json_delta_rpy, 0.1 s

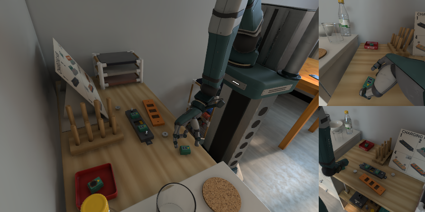R 430 213 827, 14 59 -80, 97 -23 0, 43, tips 15 7 124, 15 86 126, 6 43 74. Camera 727 548 1298, -36 -73 -58, -92 39 8

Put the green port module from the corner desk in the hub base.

{"arm": {"position": {"x": -0.2, "y": -1.1, "z": -4.2}, "rotation": {"roll": -0.4, "pitch": 0.3, "yaw": 0.0}, "grip": 0.40, "thumb": {"thumb_x": 0.0, "thumb_y": 4.9, "thumb_z": 0.0}, "index": {"index_x": -0.1, "index_y": -4.7, "index_z": 0.2}}}
